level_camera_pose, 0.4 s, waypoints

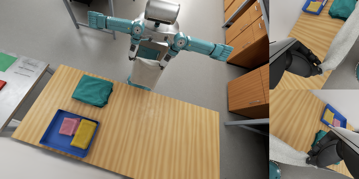R 48 665 520, 15 96 25, -49 29 -82, 1, tips 14 34 126, 20 50 125, 4 50 125. L 258 660 457, 17 96 24, 55 -29 78, 2, tips 14 -35 126, 22 -53 126, 3 -51 126. Base. Camera 1887, 7 93 36, 100 -7 0
R512666380515596525451529418001t500500500i500500500m500500500 L564665364517596524555471578002t500500500i500500500m500500500 B500500500

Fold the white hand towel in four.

R512671380515596525451529418000t502519494i500489497m501496498 L564670365517596524555471578000t503479493i499511495m501506497
